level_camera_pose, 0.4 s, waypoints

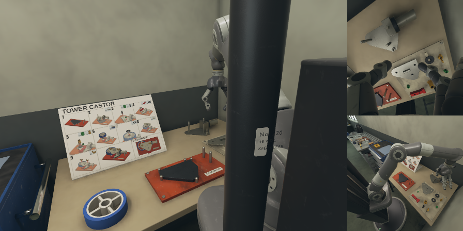R 225 277 962, -2 100 -1, 100 2 -4, 65, tips 0 -46 176, 30 125 157, 0 43 178, -30 125 157. Base. Camera 435, -2 31 95, 100 6 0
R556569490498600499600502496065t500500500i500500500m500500500r500500500 B500500500

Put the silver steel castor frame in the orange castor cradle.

R546575504498600502579502439067t500499500m500501500
